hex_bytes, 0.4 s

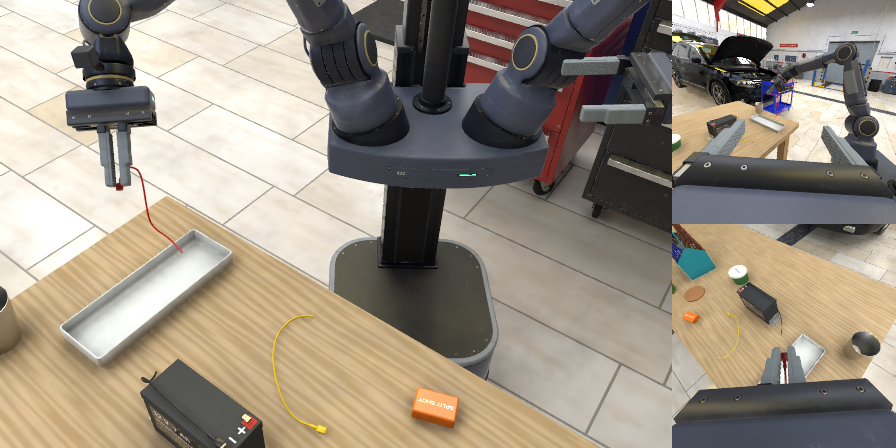R -301 533 672, 10 71 -70, -99 0 -13, 9. L 329 426 730, -100 7 7, 7 0 100, 110. Camera 779, 0 68 74, 100 0 0

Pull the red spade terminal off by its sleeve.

800800800800800800FF3800800800800800800000
